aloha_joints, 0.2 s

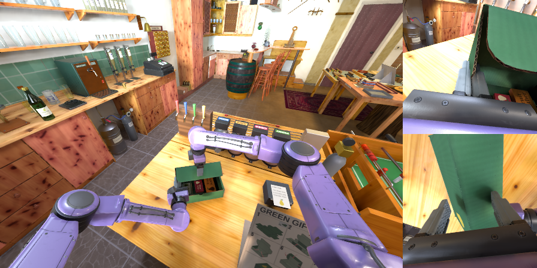R joints 91 27 84 85 -61 -99 -1, 556 -84 214, 6 0 -100, -100 0 -6, 75. L joints 78 13 52 97 -43 107 95, 557 31 126, 98 1 -18, 1 -100 1, 6. Torso joints 838. Base. Camera 134 -15 766, 77 -15 -62, -19 -98 0
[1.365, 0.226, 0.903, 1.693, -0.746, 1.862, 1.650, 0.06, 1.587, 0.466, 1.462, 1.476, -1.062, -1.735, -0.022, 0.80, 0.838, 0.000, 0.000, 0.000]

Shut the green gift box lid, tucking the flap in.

[1.366, 0.225, 0.904, 1.693, -0.750, 1.863, 1.650, 0.00, 1.544, 0.531, 1.443, 1.627, -1.394, -1.564, 0.044, 0.66, 0.838, 0.000, 0.000, 0.000]
